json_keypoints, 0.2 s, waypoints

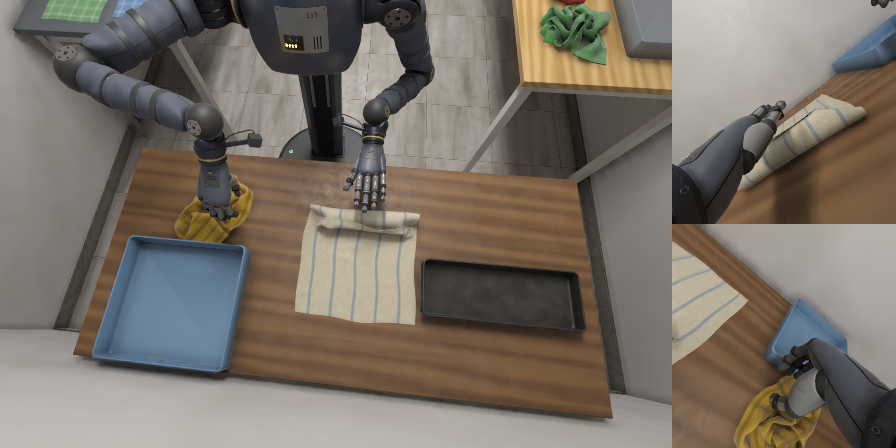R 517 -165 142, -5 0 -100, 100 -6 -5, 36, tips 15 21 125, 21 72 125, 4 73 125, -12 73 122, -27 75 109. L 439 160 48, 55 -4 -84, -83 7 -55, 27, tips 57 -103 74, 26 -142 98, 4 -149 107, -18 -144 99, -40 -121 87. Base. Camera 815 125 877, -32 -4 -95, -4 100 -3
{"right": {"points": [523.3, -165.8, 262.0, 488.9, -163.6, 143.6, 544.8, -167.2, 140.6], "thumb": [15.0, 21.4, 124.5], "index": [20.9, 72.4, 125.3], "middle": [3.9, 72.6, 125.4], "ring": [-12.1, 72.5, 122.0], "little": [-27.2, 75.1, 109.3]}, "left": {"points": [374.0, 165.3, 148.6, 419.7, 161.8, 35.2, 459.1, 158.3, 61.1], "thumb": [57.3, -103.1, 74.4], "index": [26.5, -141.8, 98.4], "middle": [4.3, -149.1, 106.9], "ring": [-18.0, -144.2, 98.9], "little": [-39.9, -121.1, 87.3]}, "base": [0.0, 0.0, 0.000]}

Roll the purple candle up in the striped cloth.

{"right": {"points": [523.4, -164.9, 261.7, 489.4, -162.8, 143.4, 544.6, -166.3, 140.4], "thumb": [15.2, 21.7, 124.5], "index": [20.9, 72.6, 125.2], "middle": [4.0, 71.9, 125.4], "ring": [-12.1, 72.6, 122.0], "little": [-27.1, 75.3, 109.3]}, "left": {"points": [375.4, 165.1, 145.4, 418.8, 161.8, 30.9, 460.2, 158.1, 57.2], "thumb": [55.1, -104.1, 74.9], "index": [27.1, -143.1, 97.2], "middle": [4.4, -153.4, 102.3], "ring": [-17.9, -145.2, 97.5], "little": [-40.2, -122.9, 85.2]}, "base": [-0.1, 0.0, 0.001]}
